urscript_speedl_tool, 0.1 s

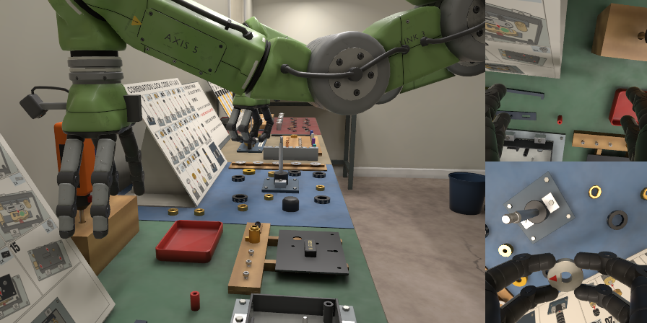R 19 193 1019, -1 100 1, -61 0 -79, 17, tips 18 -17 130, 18 16 130, -18 16 130, -18 -16 130. L -169 169 497, 0 100 0, 4 0 100, 126, tips 18 74 147, 18 -74 147, -18 -74 147, -18 74 147. Base. Camera 306, 0 23 97, 100 1 0

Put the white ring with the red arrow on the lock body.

speedl(in_tool([0.057, -0.067, -0.100, -0.02, 0.02, 1.53]), a=5) # right
rq_move(250) # right
set_thumb([0.000, 0.000, 0.000]) # right
set_index([0.000, 0.000, 0.000]) # right
set_middle([0.000, 0.000, 0.000]) # right
set_ring([0.000, 0.000, 0.000]) # right
speedl(in_tool([0.000, 0.000, 0.000, 0.00, 0.00, 0.00]), a=5) # left
rq_move(0) # left
set_thumb([0.000, 0.000, 0.000]) # left
set_index([0.000, 0.000, 0.000]) # left
set_middle([0.000, 0.000, 0.000]) # left
set_ring([0.000, 0.000, 0.000]) # left
set_base([0.000, 0.000, 0.00])
